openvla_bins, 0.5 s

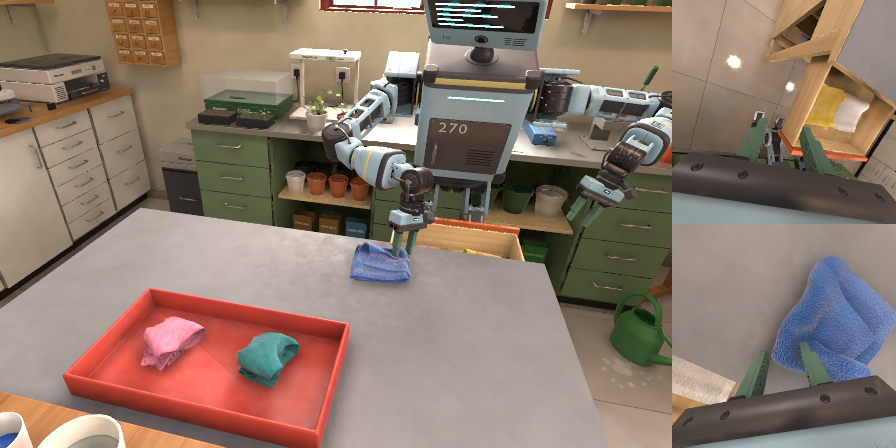R 189 78 1176, -13 93 33, -80 10 -59, 43. L 725 -14 1233, -39 82 42, -92 -36 -15, 46. Base. Camera 1476, 2 -86 -50

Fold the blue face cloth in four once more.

128 128 128 128 129 128 59 128 128 128 128 128 128 106 128 128 128
